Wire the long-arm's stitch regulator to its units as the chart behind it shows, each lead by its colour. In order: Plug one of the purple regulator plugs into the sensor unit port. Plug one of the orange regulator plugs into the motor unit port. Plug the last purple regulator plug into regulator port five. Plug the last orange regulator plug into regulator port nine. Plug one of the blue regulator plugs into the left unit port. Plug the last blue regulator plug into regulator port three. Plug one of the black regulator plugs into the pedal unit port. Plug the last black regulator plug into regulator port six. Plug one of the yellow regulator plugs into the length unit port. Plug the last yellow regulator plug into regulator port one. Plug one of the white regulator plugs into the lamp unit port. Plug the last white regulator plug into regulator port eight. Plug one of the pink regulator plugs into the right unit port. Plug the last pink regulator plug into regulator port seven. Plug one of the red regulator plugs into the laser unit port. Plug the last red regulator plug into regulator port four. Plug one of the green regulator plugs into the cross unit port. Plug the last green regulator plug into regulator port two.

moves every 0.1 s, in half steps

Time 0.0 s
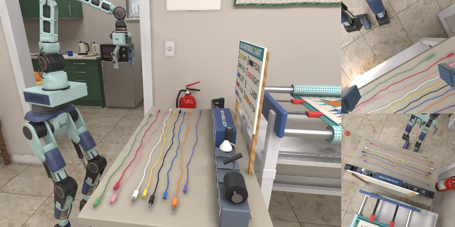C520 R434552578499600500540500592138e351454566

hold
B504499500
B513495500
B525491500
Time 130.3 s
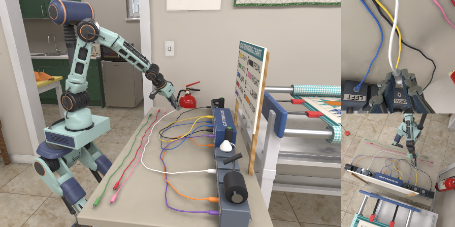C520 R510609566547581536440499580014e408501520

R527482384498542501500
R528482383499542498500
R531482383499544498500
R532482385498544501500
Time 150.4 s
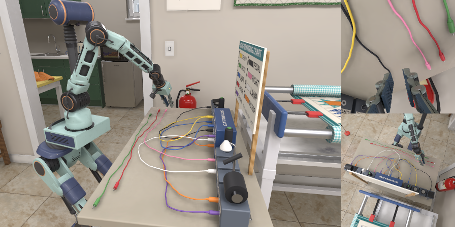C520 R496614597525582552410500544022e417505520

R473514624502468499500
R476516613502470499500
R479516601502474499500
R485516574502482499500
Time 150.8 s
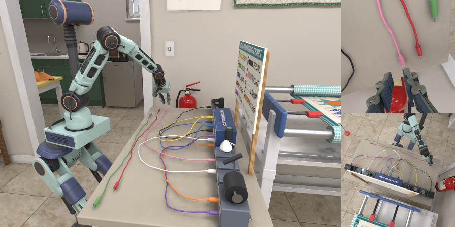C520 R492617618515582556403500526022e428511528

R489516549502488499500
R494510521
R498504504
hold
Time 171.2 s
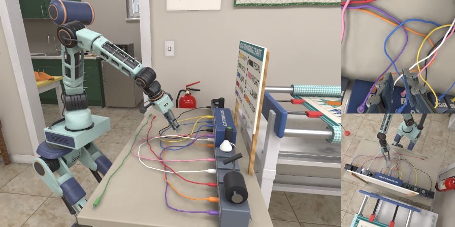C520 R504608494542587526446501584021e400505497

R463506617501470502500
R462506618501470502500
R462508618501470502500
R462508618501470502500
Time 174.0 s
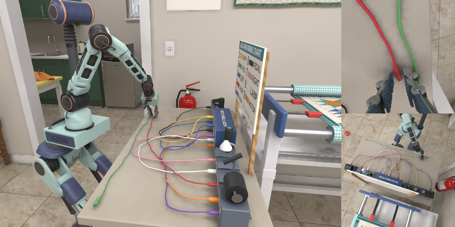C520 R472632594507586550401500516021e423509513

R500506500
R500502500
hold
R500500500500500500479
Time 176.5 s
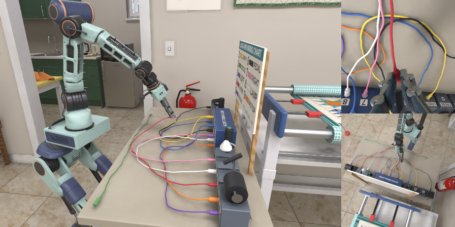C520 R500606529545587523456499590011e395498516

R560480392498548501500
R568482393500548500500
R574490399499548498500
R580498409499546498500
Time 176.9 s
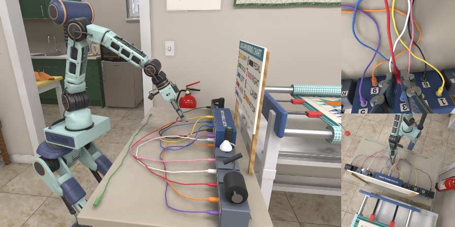C520 R517603504549587503495499600011e403501512

R586518441499540498500
R584534472499532498500
R569534491496518498500
R547524496
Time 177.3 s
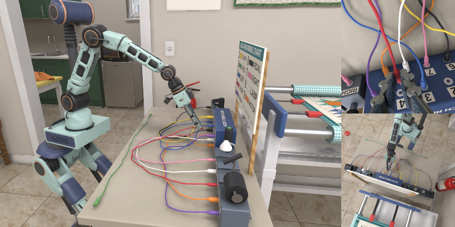C520 R533609497548587493514500599011e419508511

R521512500
R505504503502500499500
R500500503
hold
hold
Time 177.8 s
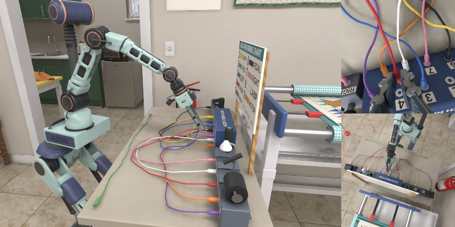C520 R535610497549587493514500599011e422509511

hold
hold
R500500503
hold
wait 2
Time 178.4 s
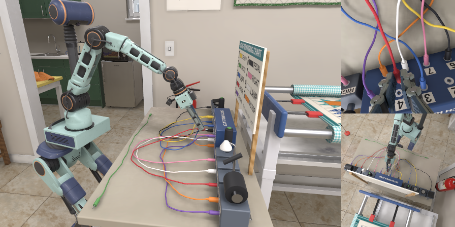C520 R535610498549587493514500599011e422509511

R511500491
R520498483
R523500480
R522500486
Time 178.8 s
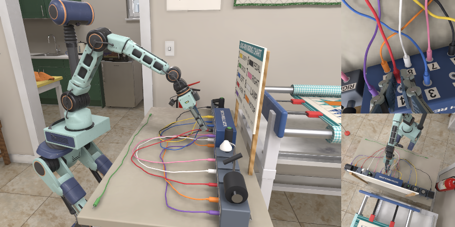C520 R538610495549587493514500599011e424511509

R521498490
R517500496
R514500498499500498500
R514500498
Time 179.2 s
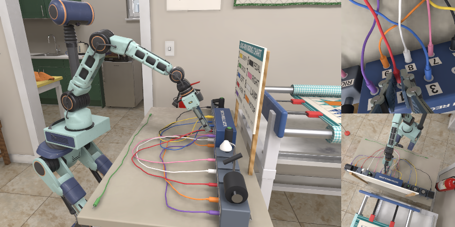C520 R542610493549587493514500599011e427513508

R519498497
R524496497500500497500
R526496496
R527496498499500496500
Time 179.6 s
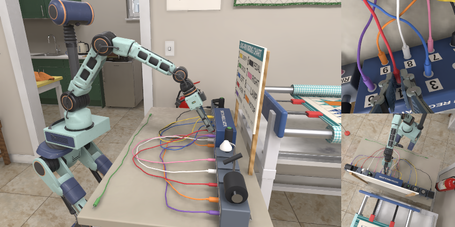C520 R545610493549587493514500599011e430515508

R521496497
hold
hold
R510496499
R498498501499500496500
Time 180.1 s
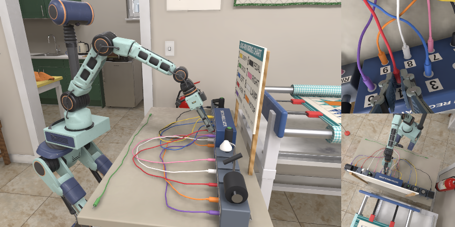C520 R545610493548587493514500599011e430516508

R496498501
hold
hold
R497498500501500502510
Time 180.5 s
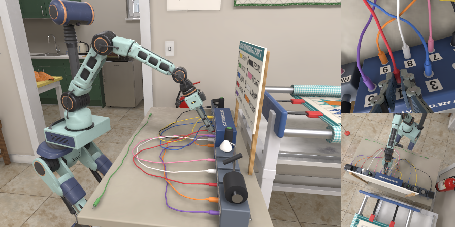C520 R545610493549587492514501599011e429515508

hold
R497500500
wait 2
R500500500
hold
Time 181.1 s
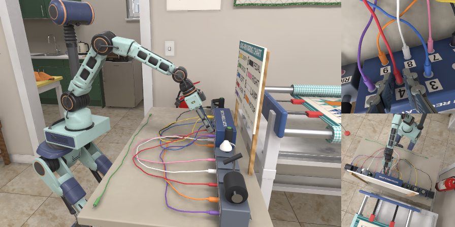C520 R545610493549587493514500599021e429515508

hold
R485482510500496500500
R467464526500488500500
R445462553500476500500
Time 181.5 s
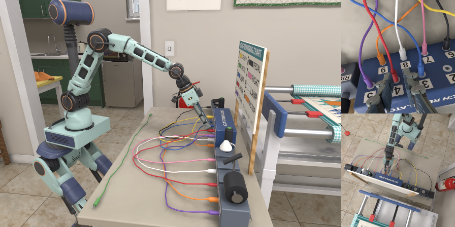C520 R541606496549587495510500599021e425512508

R433478579500466500500
R428492594500460500500
R426502598500460500500
R429510601501458502500
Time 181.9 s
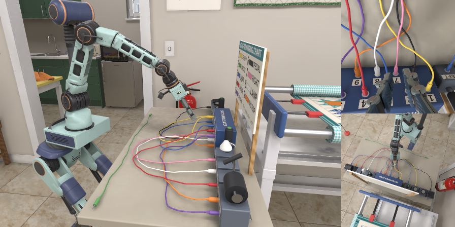C520 R524603517549586510480501598021e412504510

R430512603501458502500
R432516602501458502500
R433516600500460503500
R432516602501458502500
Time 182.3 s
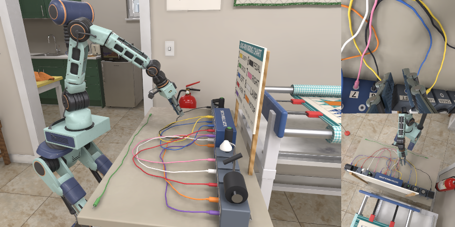C520 R509606539544587524451501587021e404501512

R432516602501458502500
R433518600501460502500
R433518603501458502500e496500493
R435514599501460502500e502504490
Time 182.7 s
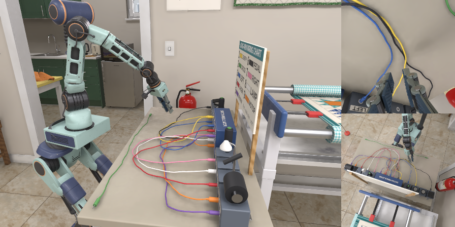C520 R494610560535587536427501568021e401500513

R432514599501460502500
R432516602501458502500
R433518600501458502500
R433518600501458502500
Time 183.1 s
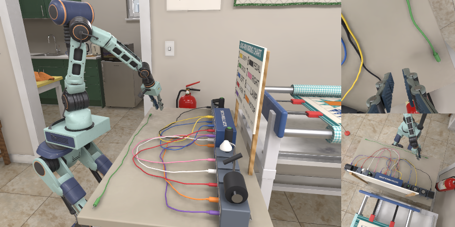C520 R480613582522587545410501543021e403501513

R432518599501460502500
R438520591501462502500
R448520580500468500500
R462520560500476500500
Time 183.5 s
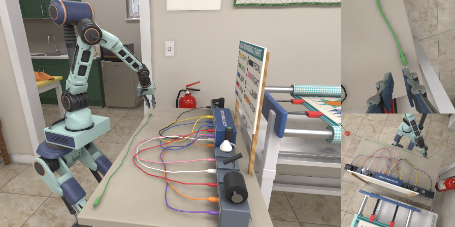C520 R467617601509587548402500518021e411503515

R476518537501486502500
R490510516503494500500
hold
R499500498500500500500
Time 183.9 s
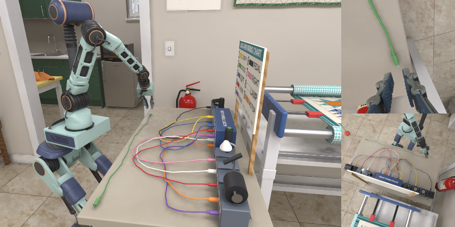C520 R465619604507587550401500514021e415505516

hold
R500502500
R500512503
R501524504
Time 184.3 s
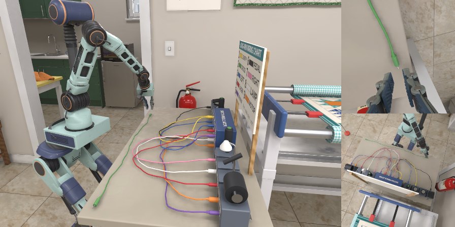C520 R465621604507587549401500514021e416505516

R503540503500498500500
R501548502
R501540502
R500526500
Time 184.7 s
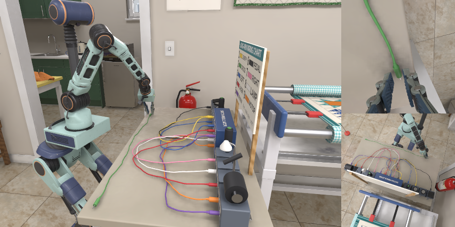C520 R465630605506587550401500513021e424509517

R500516500
R500512500
hold
hold
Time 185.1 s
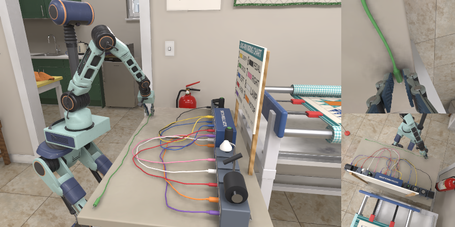C520 R465632605506587549401500513021e425510517

hold
R500500500500500500479
hold
hold
hold
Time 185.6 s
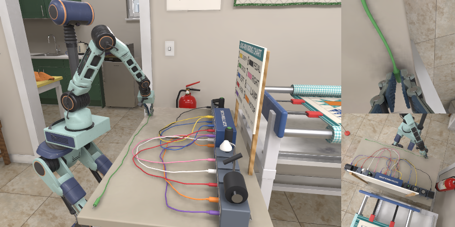C520 R465632605506587549401500513011e425510517

hold
hold
hold
hold
R502472499500504500500
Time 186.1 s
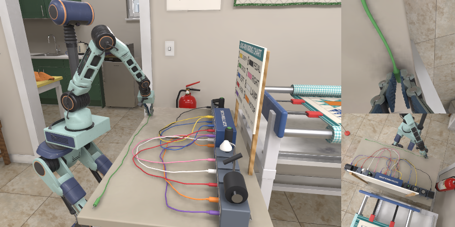C520 R465632605506587549401500513011e425510517

R507446499501510502500
R536442498501526502500
R568454499503544503500
R585468500504552502500
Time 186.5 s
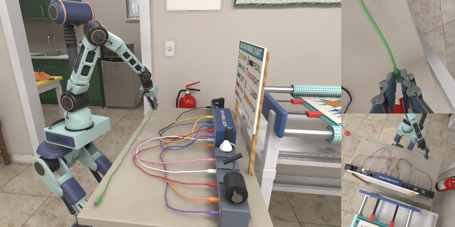C520 R473621604515586548405498532011e417505520

R591480501503554500500
R596486501503554500500
R595490502503554500500
R595494502503554500500
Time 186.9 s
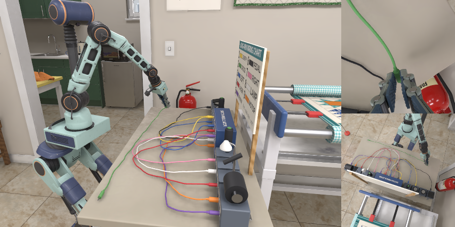C520 R495618605533586539429495570011e417504532

R597496505502552499500
R599498507502552499500
R602500507503554500500
R603502506503556500500
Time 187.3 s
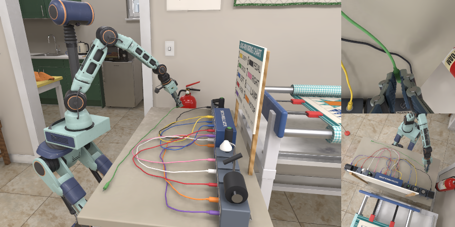C520 R514618606543586527456494590011e421509548

R604504507501554502500
R604506510500554500500
R606512509502552499500
R599522510502546499500
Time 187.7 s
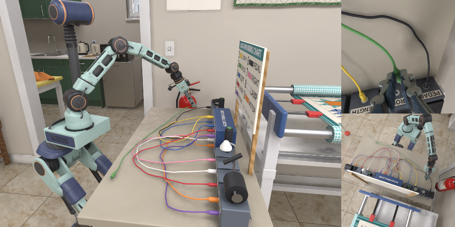C520 R540619608550586507500492600011e430522566

R586532505502538499500
R558538503502522499500
R531536499502508499500
R512522495
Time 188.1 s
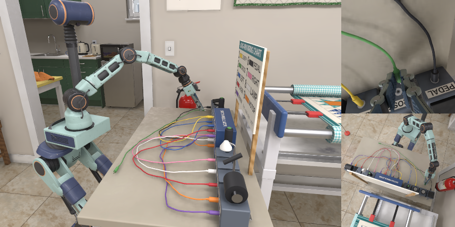C520 R550626609550586501514491599011e439536573

hold
hold
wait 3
R502502499
hold
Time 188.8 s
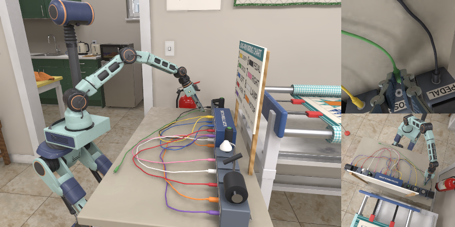C520 R550627609551586501513491599011e440536573

hold
hold
R508498491
R517498483
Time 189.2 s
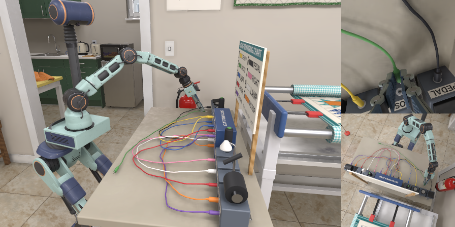C520 R552627607551586501513491599011e440536573

R522498483
R522498489
R519498494
R516500497
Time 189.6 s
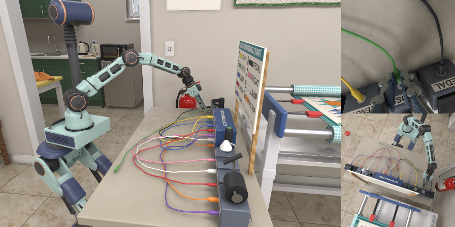C520 R556626605550586501513491599011e443539571

R516500497
R516500497
R519498497
R522498494500500497500
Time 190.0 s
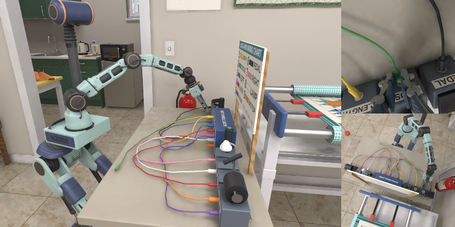C520 R559626604550587501513491599011e446542570

R526496493499500496500
R529496494
R526496493
hold
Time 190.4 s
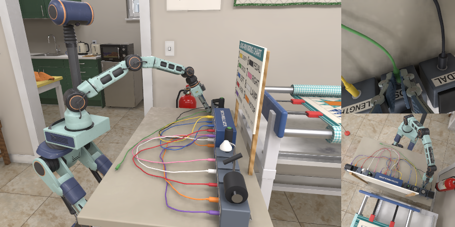C520 R561626604549587501513492599011e448545570

hold
R506498498
R496500501500500494500
R494500500500500497500
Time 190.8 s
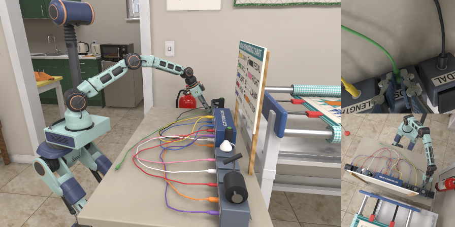C520 R561627604552586501513491599011e446543570

hold
hold
R497500500500500503511
hold
hold
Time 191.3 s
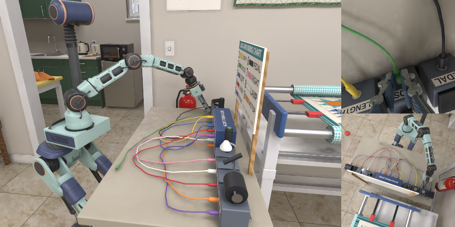C520 R560627604551586501513491599018e447543570

R497500500
hold
hold
hold
hold
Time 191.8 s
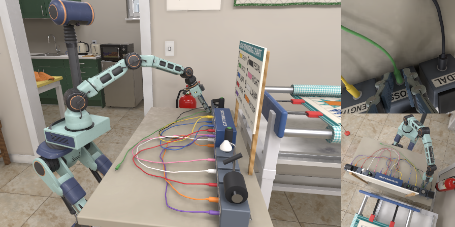C520 R560627604550586501513491599022e446543570

R486474496500504500500
R468448488500510500500
R446434462500518500500
R430444431498528501500
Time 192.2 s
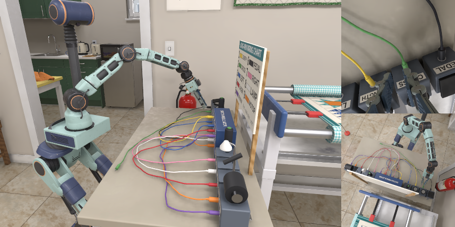C520 R553618600551586497520491598022e439533570

R423460411497532503500
R420478402498532504500
R421490397498532504500
R420494392498534504500
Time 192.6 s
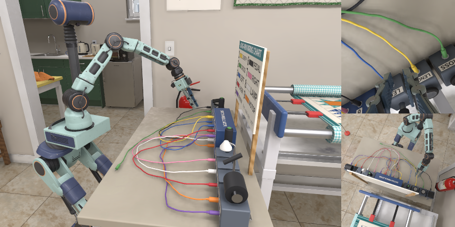C520 R535611577547587484545492589022e425518566

R421498397498534504500
R418500394498534504500
R418500394497534503500
R422502395497534503500
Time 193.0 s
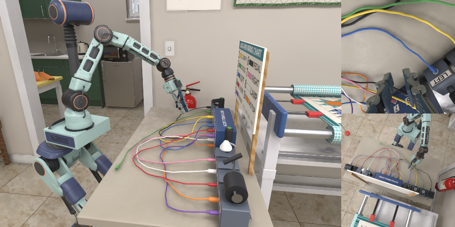C520 R517610554541587473565493575022e413509561

R421504394498534504500e460476482
R420506392498534504500
R421506397498532504500
R419506395495534504500
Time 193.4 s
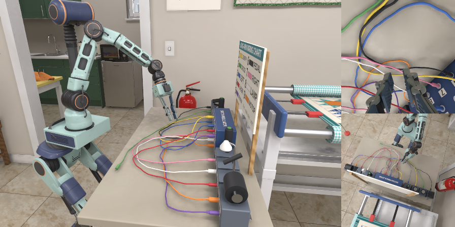C520 R500611531532588463582495557022e404503555

R421506397497534503500
R419508395497532503500
R421508394498532504500
R422506398498532504500
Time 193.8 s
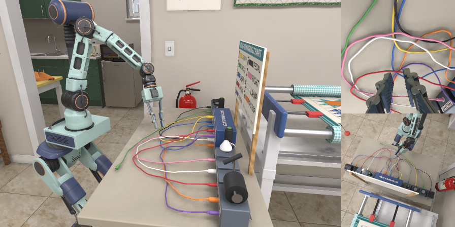C520 R483613509520588456593497536022e398500547

R421508394497534503500
R422508395497534503500
R421508397497532503500
R421508397497532503500
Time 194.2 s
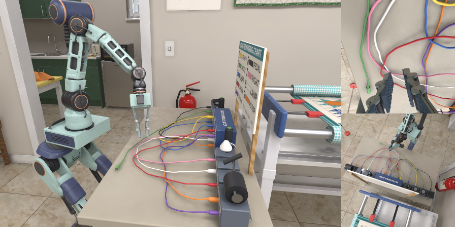C520 R468614489509587452599498515022e395498539

R423510400498532501500
R424510397498532504500e517504498
R429512406498530504500e529508506
R440514419498526501500e535508507
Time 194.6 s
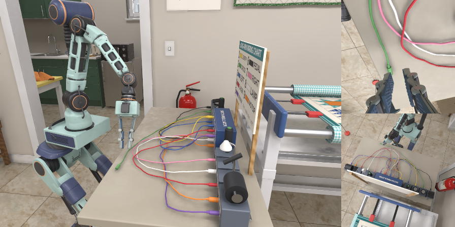C520 R450617465495587451599500489022e397498537

R455516439497518500500
R472514461497510500500
R487508482498504501500
hold
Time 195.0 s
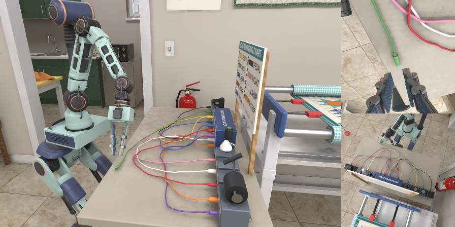C520 R444620457491587451598500482022e403500537

hold
hold
hold
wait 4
R500512494500502500500
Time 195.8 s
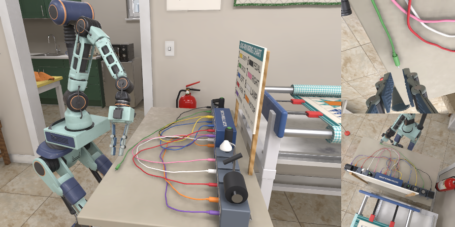C520 R444619457491587451598500483022e403500537

R501526489
R501542489500502500500
R501550492500502500500
R502544496
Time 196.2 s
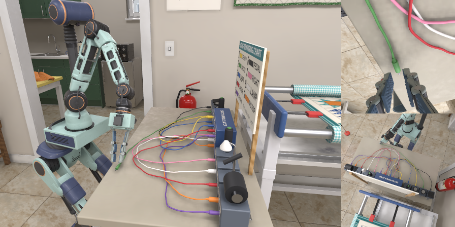C520 R444628455490587451598500481022e414504539

R500530500
R498518501
R500512500
hold
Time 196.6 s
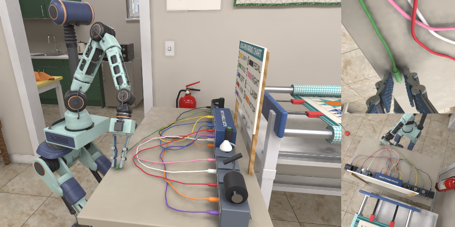C520 R444632455490586451598500481022e419506539

R500504500500500500490
R500504500500500500490
R500504500500500500490
R503502500500500500484
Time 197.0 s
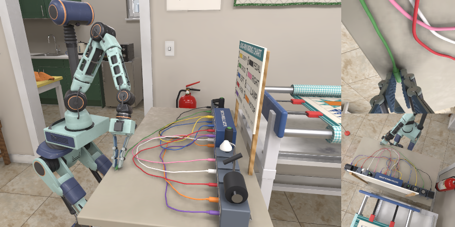C520 R444633455490586451598501481012e419506539

hold
hold
R502502499
hold
